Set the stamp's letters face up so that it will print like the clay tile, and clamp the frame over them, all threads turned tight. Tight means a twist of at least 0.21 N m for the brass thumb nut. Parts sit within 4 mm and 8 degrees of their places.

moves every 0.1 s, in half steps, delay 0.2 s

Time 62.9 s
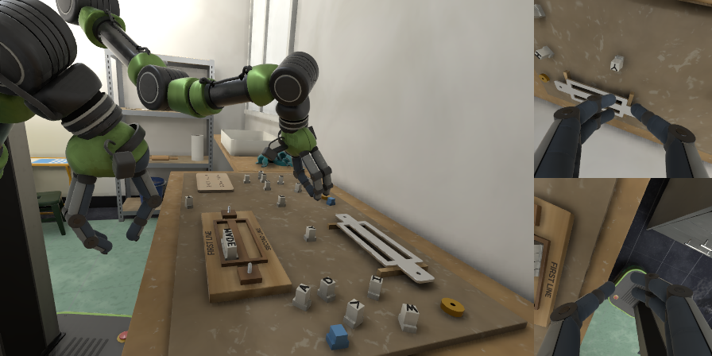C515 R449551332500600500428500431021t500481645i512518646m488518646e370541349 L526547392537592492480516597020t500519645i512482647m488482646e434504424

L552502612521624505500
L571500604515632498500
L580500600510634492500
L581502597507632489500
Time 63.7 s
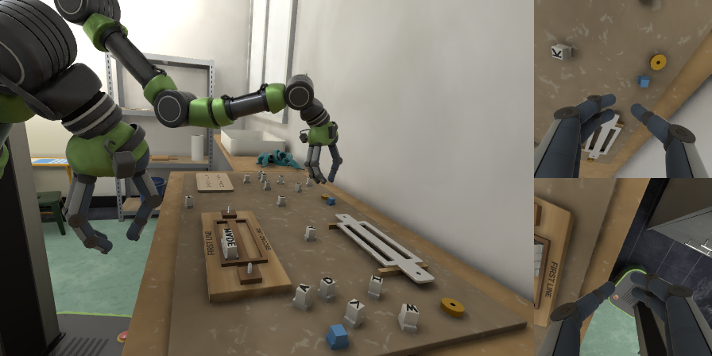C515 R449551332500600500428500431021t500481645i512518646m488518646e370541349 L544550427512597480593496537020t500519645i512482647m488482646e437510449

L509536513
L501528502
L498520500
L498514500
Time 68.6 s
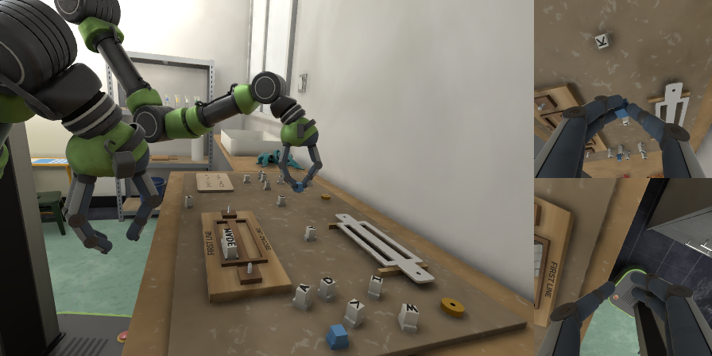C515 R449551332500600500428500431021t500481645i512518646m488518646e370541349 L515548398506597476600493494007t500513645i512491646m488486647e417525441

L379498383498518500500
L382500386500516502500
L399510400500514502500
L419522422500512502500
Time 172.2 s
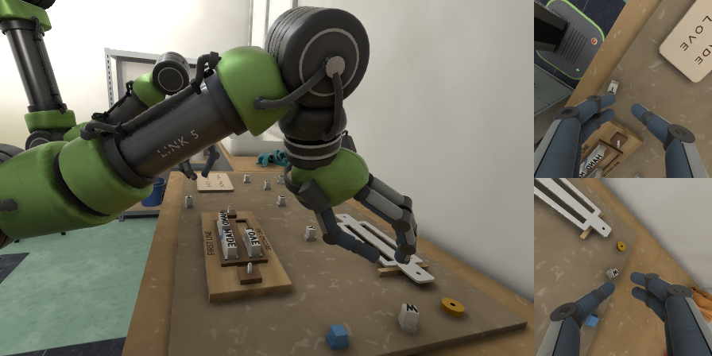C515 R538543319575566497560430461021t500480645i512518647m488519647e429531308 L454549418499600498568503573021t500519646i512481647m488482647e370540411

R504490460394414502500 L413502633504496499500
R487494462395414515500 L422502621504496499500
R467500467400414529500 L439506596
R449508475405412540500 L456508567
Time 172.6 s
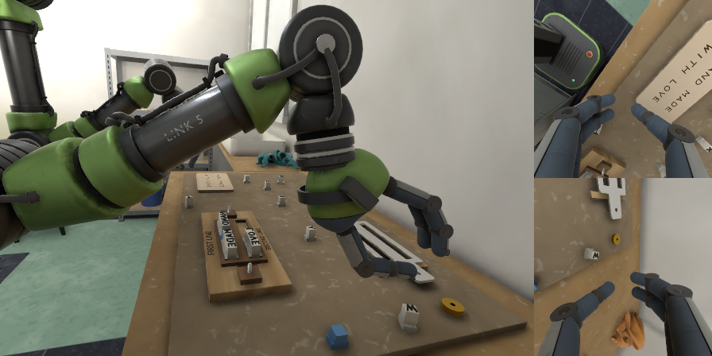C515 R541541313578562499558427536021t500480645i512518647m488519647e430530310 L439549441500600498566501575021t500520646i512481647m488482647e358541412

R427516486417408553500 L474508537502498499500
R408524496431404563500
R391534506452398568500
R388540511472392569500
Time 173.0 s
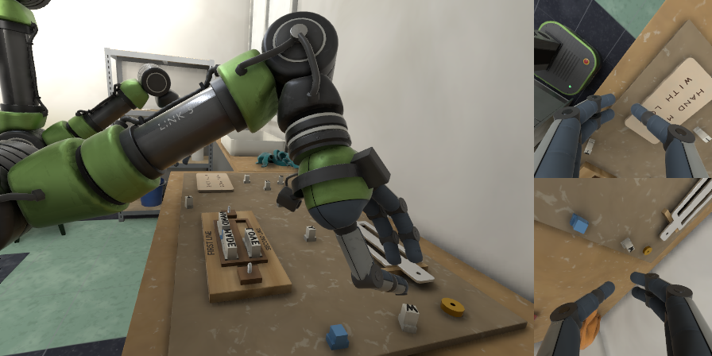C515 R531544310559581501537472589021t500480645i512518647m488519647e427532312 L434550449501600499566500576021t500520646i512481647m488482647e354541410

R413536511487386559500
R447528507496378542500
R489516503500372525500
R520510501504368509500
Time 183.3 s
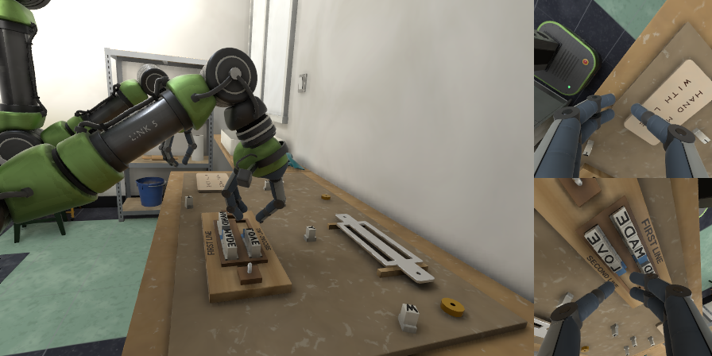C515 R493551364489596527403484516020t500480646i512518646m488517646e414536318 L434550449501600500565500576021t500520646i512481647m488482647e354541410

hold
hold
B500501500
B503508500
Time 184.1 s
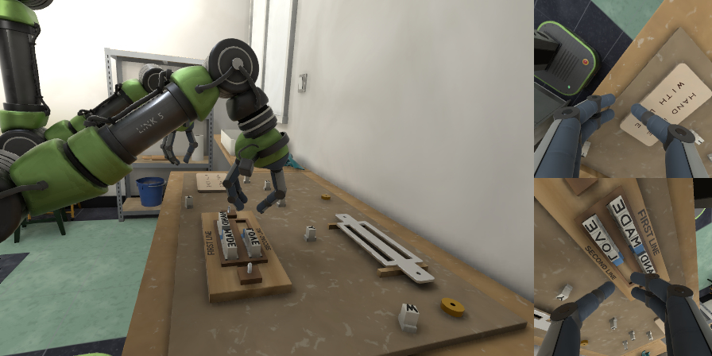C515 R494550372489595528403484516021t500480645i512519646m488518646e416536327 L435550457501600500565499576021t500519646i512481647m488482647e355541418

B521552502
B520548502
L496496493500500500500 B516540501
B511527500
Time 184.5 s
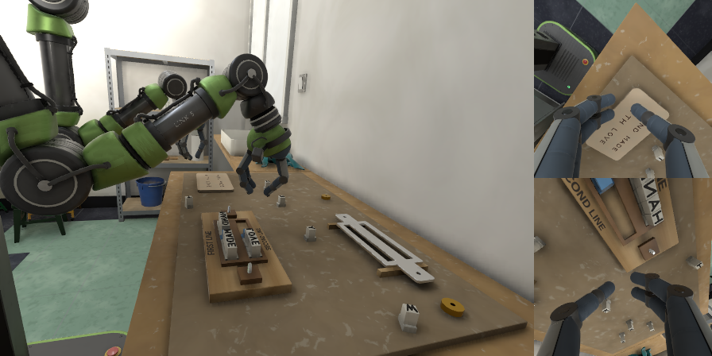C515 R497550399488596526403484516021t500480645i512519646m488518646e419536352 L437551483501600499565500576021t500520646i512481647m488482647e357541442

B505513500
hold
hold
hold
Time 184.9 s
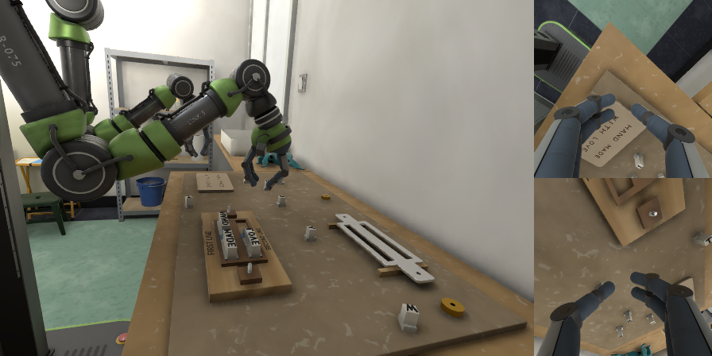C515 R498550406488596527403484515021t500480645i512519646m488518646e420536360 L438550491501600499565500576021t500520646i512481647m488482647e358541450

hold
L500502506
hold
hold
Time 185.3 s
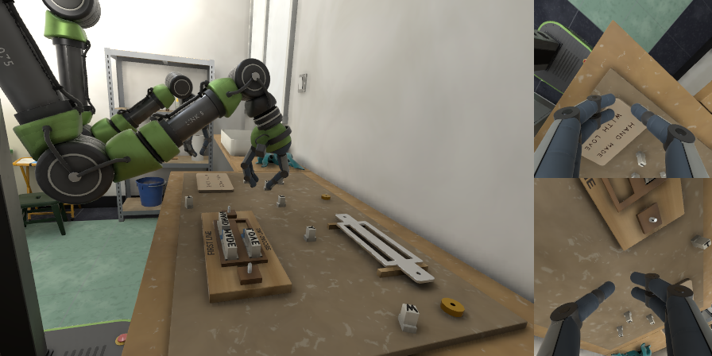C515 R498550406488596527403484515021t500480645i512519646m488518646e420536359 L438550490501600499565500576021t500520646i512481647m488482647e358541450

hold
hold
hold
hold
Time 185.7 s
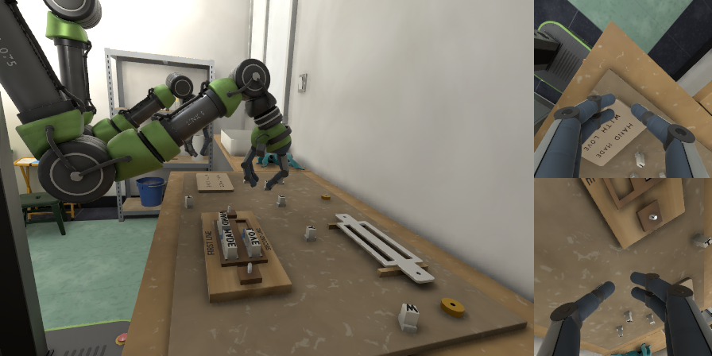C515 R498550406488596527403484515021t500480645i512519646m488518646e420536360 L438550490501600499565500576021t500520646i512481647m488482647e358541450

R503500513500502500500
R507500531500506500500
R514500561500510500500
R520500592500514500500
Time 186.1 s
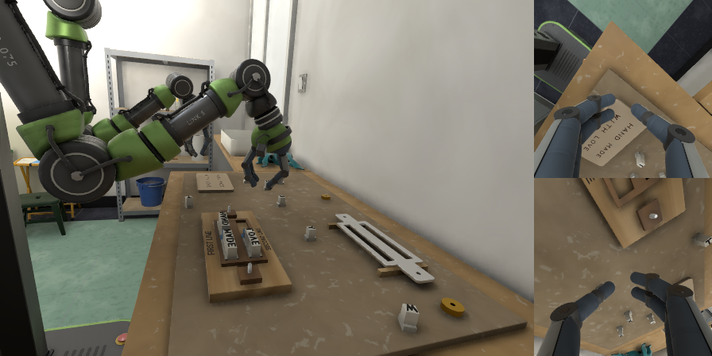C515 R499550408489596527403484517021t500480645i512519646m488518646e421535360 L438550490501600499565500576021t500520646i512481647m488482647e358541450

R528502618500520500500
R533502638500524500500
R535502647500526500500
R536502651500526498500
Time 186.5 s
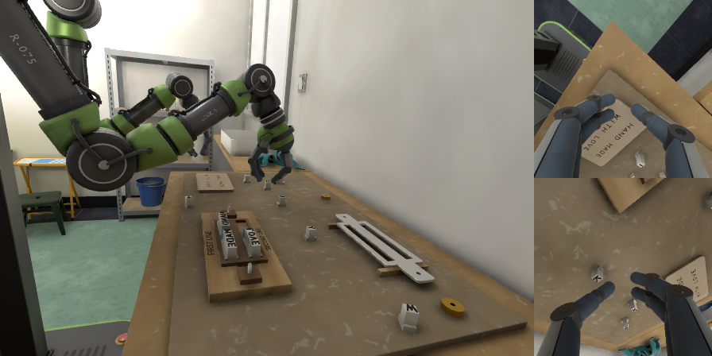C515 R503551425491596528405483526021t500480645i512519646m488518646e427531370 L438550490501600499565500576021t500520646i512481647m488482647e358541450

R536502651502526499500
R534502651502526499500
R535502647502524499500
R533502640500524498500
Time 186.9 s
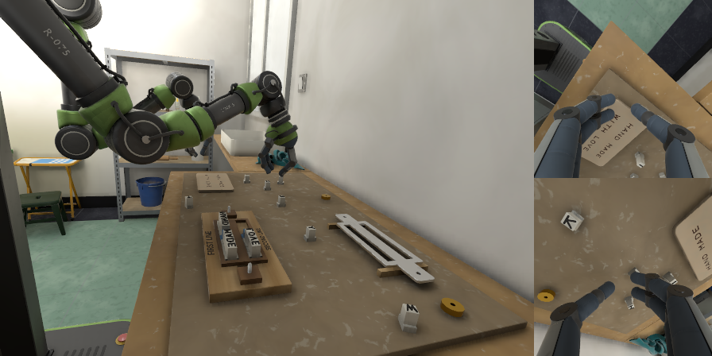C515 R509551451495596529410483540021t500480645i512519646m488518646e436520386 L438550490501600499565500576021t500520646i512481647m488482647e358541450

R528504620500520498500
R522508594500516498500
R513514557502510499500
R506520524
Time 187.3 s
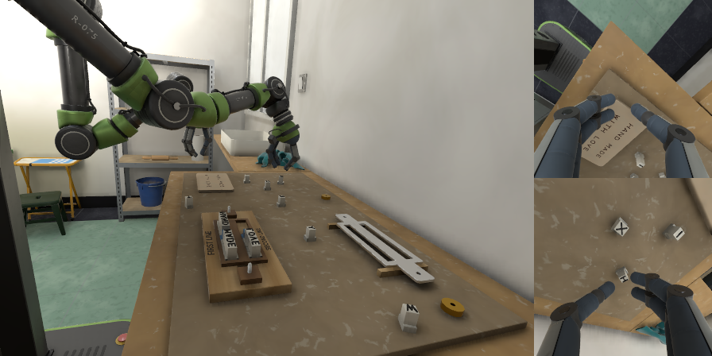C515 R515553472499596529415483551021t500480645i512519646m488518646e442504401 L438550491501600499565500576021t500520646i512481647m488482647e358541450

R501522504
R499520498
R499512498
R499508498
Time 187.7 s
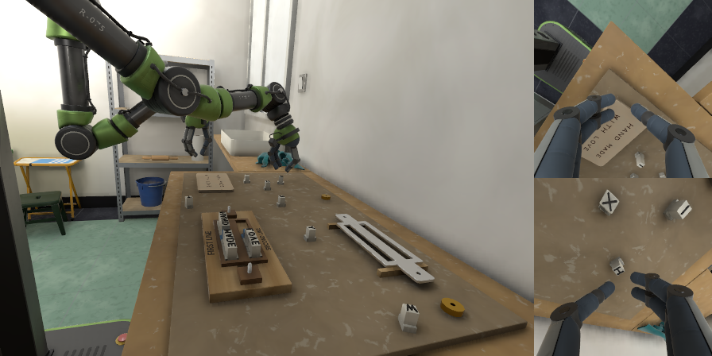C515 R515556476500595530417483552021t500480645i512519646m488518646e443501403 L438550490501600499565500576021t500520646i512481647m488482647e358541450

hold
R499500498
hold
hold
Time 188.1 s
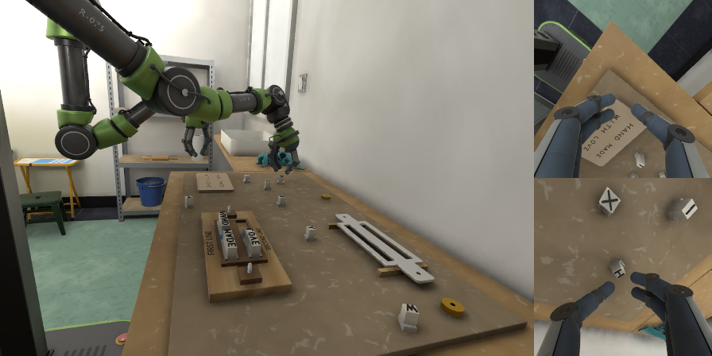C515 R515557476500595530417483552021t500480645i512519646m488518646e443501403 L438550490501600499565500576021t500520646i512481647m488482647e358541450

R499498498
hold
R499498496
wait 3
R499506498
R499516496500500502500
R499524496
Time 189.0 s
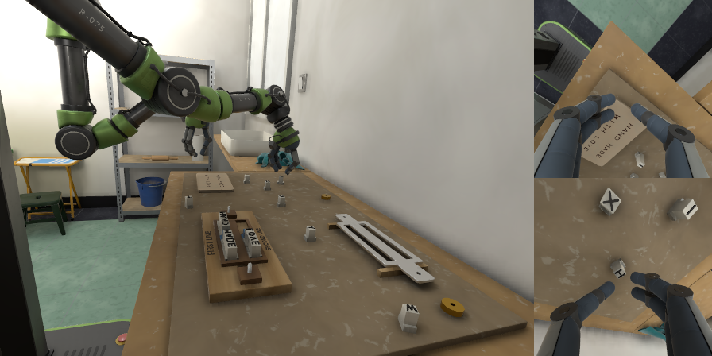C515 R516557475500595530417483552021t500480645i512519646m488518646e443501403 L438550490501600499565500576021t500520646i512481647m488482647e358541450

R499528496
R499524498
R499516498
R499508498
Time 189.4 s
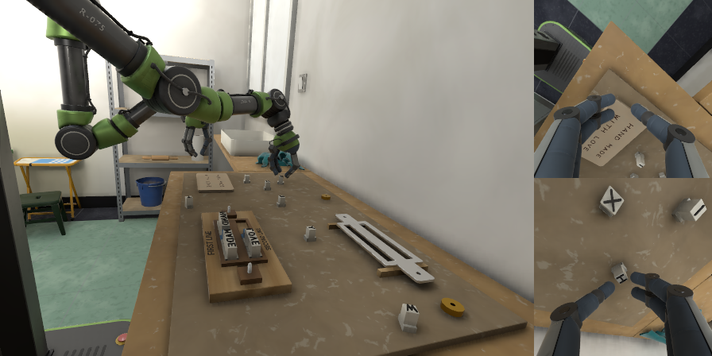C515 R516562475499596530417483553021t500480645i512519646m488518646e444501403 L438550490501600499565500576021t500520646i512481647m488482647e358541450

hold
R499500498
Rt500504500i500497500m500497500
Rt500505500i500496500m500496500
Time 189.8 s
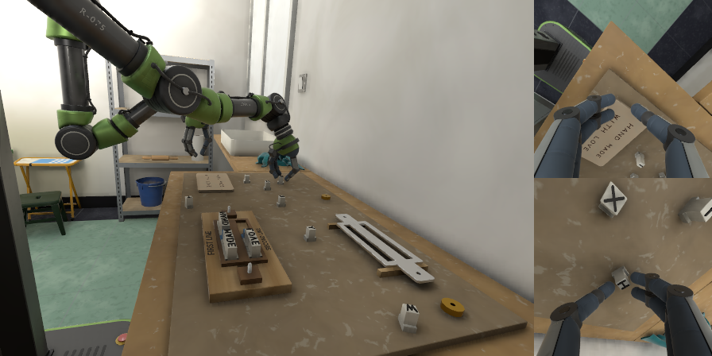C515 R516563475499595530417483553021t500480645i512519646m488518646e444500403 L438550490501600499565500576021t500520646i512481647m488482647e358541450

Rt500505500i500496500
Rt500505500i500496500m500496500
Ri500496500m500496500
Rt500501500i500499500m500501500
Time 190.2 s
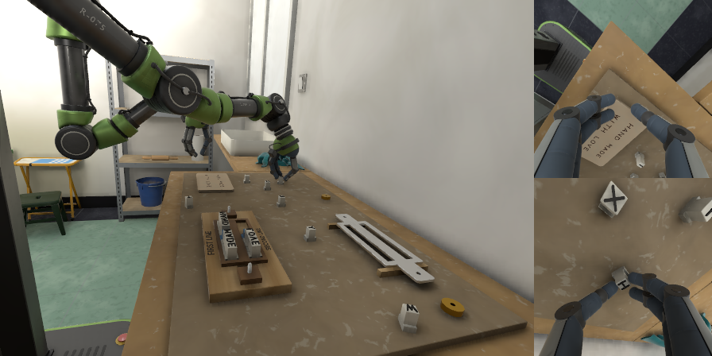C515 R516564475499595530417483553011t500486645i512515646m488514646e444500403 L438550490501600499565500576021t500520646i512481647m488482647e358541450

Rt500503498i500497499m500499499
hold
Rt500505498i500496498m500497499
Rt500504499m500498500
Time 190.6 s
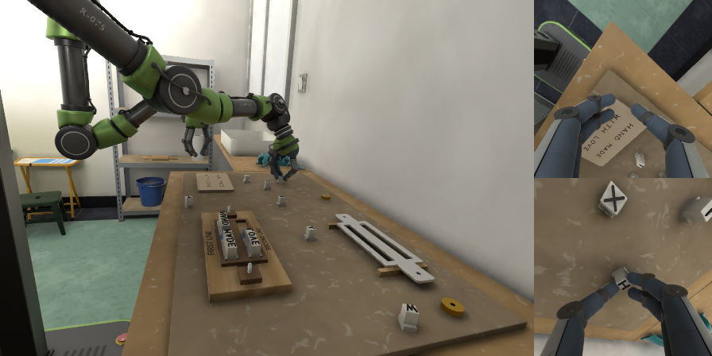C515 R516563475499595530417483553009t500487645i512514647m488513646e444500403 L438550490501600499565500576021t500520646i512481647m488482647e358541450

hold
Rt500502499
Ri500495499
hold
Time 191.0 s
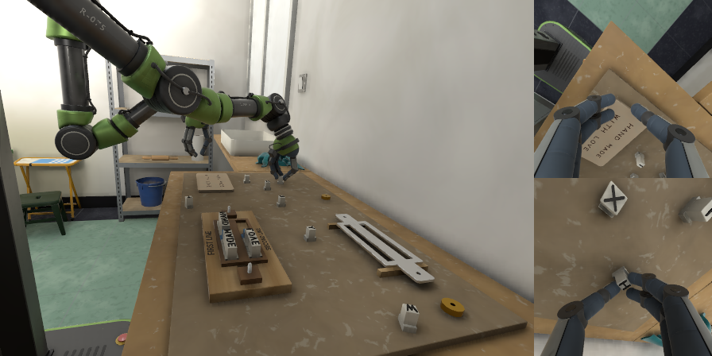C515 R516564475499595530417483553007t500488645i512515646m488511646e444500403 L438550490501600499565500576021t500520646i512481647m488482647e358541450

hold
R499482498
R498462493
R495430480500498500500
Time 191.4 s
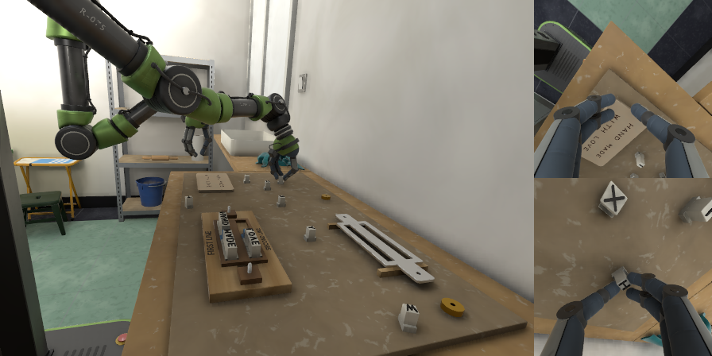C515 R516563475499595530417483553008t500488645i512514647m488511646e444500403 L438550490501600499565500576021t500520646i512481647m488482647e358541450

R490412458500496500500
R481422419500492500500
R472446380500488502500
R465474353500486502500
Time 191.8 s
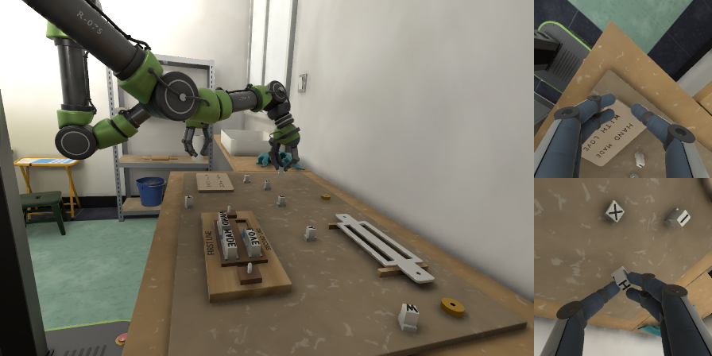C515 R515551470499595530416483551008t500488645i512514647m488511646e442506399 L438550491501600499565500576021t500520646i512481647m488482647e358541450

R462488340499484504500
R461496336499484504500
R461500336499482504500
R461502336499484504500
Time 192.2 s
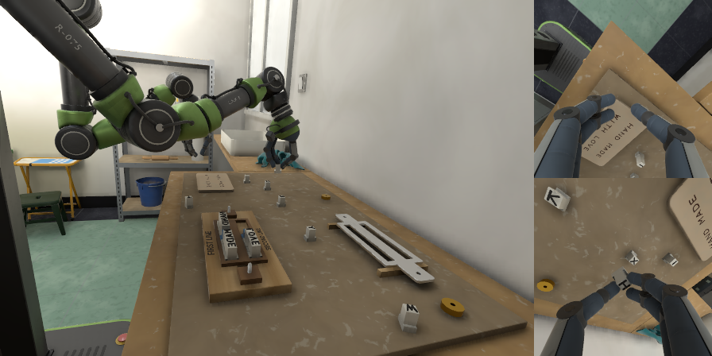C515 R509548445495595529412482544007t500488645i512514647m488511646e435522383 L438550490501600499565500576021t500520646i512481647m488482647e358541450

R461502336500484502500
R463500336500484502500
R463500336499484504500
R462500338499484504500
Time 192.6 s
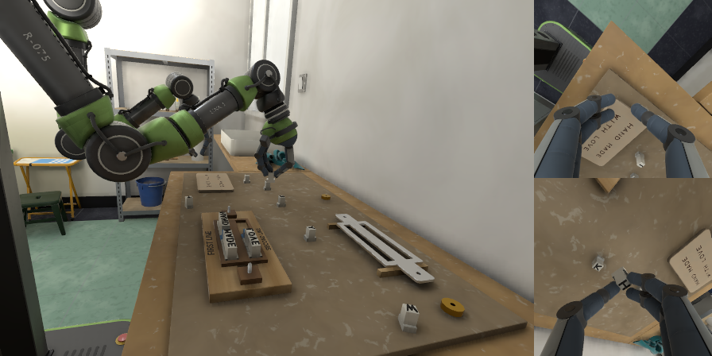C515 R503548418491595529409481536007t500488645i512514647m488511646e427532367 L438550490501600499565500576021t500520646i512481647m488482647e358541450

R462500338497484503500
R462500340498484501500
R463500344498484501500
R467502362500486502500
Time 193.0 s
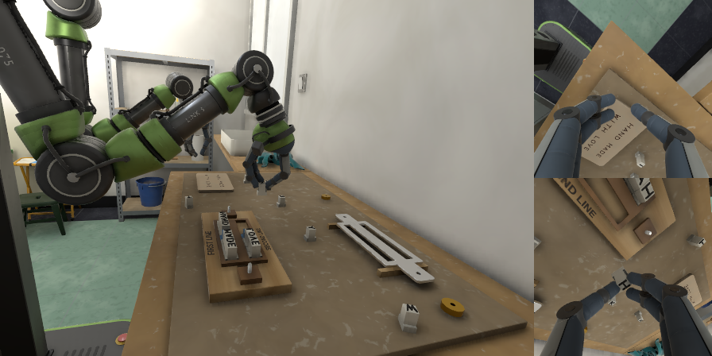C515 R497548391487595528406480527007t500488645i512514647m488511646e419537355 L438550490501600499565500576021t500520646i512481647m488482647e358541450

R471506385500488502500t500502500i500495498
R481518427
R491528463
R495534486
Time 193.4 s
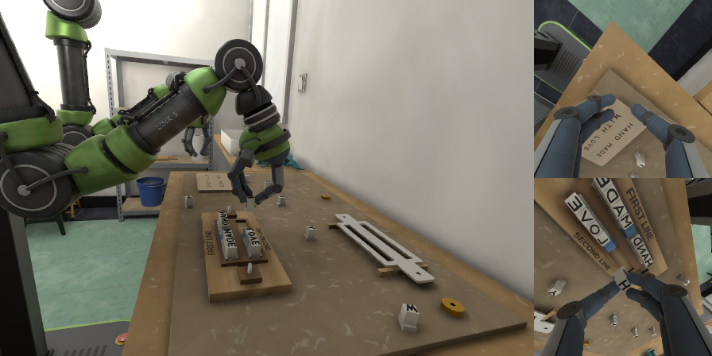C515 R493549371485595527404479520008t500487645i512514646m488511646e413539349 L438550490501600499565500576021t500520646i512481647m488482647e358541450

R497532497
R498526500
R498520500498500500500
R500512500
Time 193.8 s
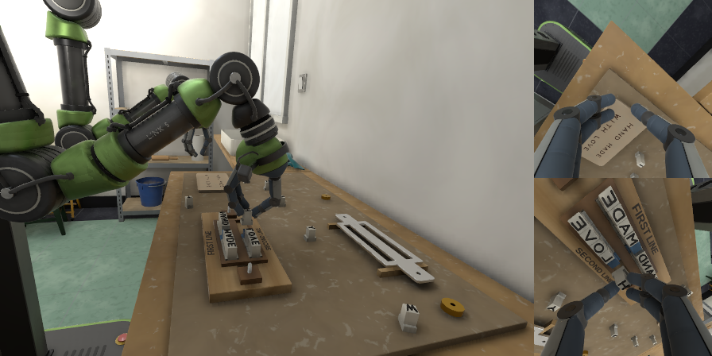C515 R492555369484595526404478520008t500487645i512514646m488511646e409539348 L438550490501600499565500576021t500520646i512481647m488482647e359541450

R498508500
hold
R498502500
hold
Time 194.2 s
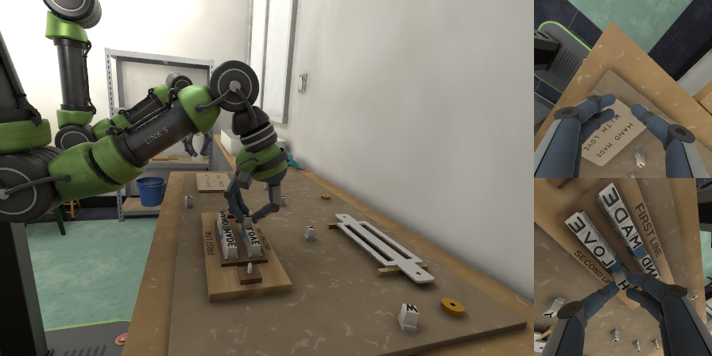C515 R492556369484595526404479520008t500487645i512514646m488511646e409539348 L438550490501600499565500576021t500520646i512481647m488482647e358541450

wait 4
R498500501
hold
hold
hold
R498500500503502497500
R497500497505502495500
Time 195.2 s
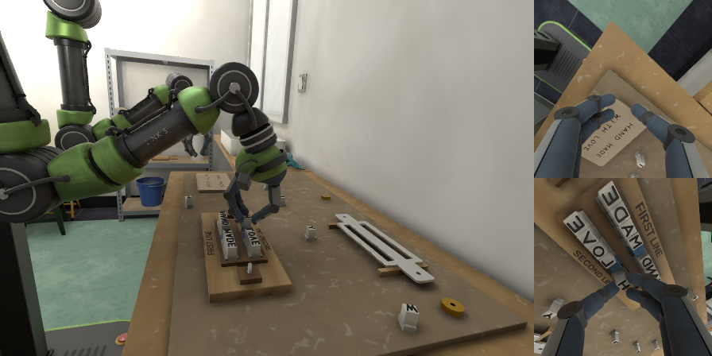C515 R492557369484595526404479520008t500487645i512514646m488511646e408539348 L438550490501600499565500576021t500520646i512481647m488482647e358541450

R495502497506502493500
R495504497505502495500
R497508497
R499510498
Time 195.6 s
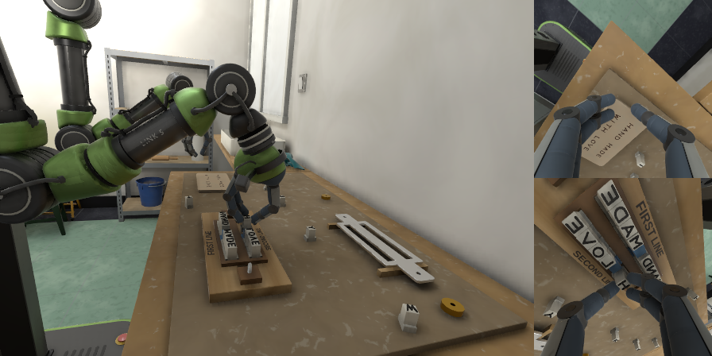C515 R492557369487595528404481521008t500487645i512514646m488511646e406540347 L438550490501600499565500576021t500520646i512481647m488482647e358541450

R498510500500498500500
R498508500500496500500
hold
hold
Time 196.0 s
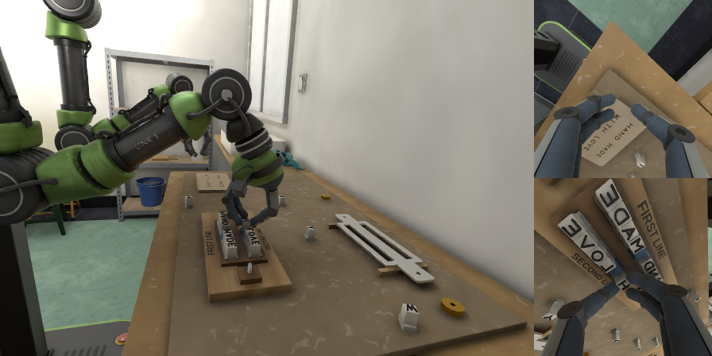C515 R492559369488595529404481520008t500487645i512514646m488511646e405540347 L438550490501600499565500576021t500520646i512481647m488482647e359541450

hold
R498500500t500505499i500494498m500498500
R500502500t500505498m500498499
Rt500501499i500498499m500499499
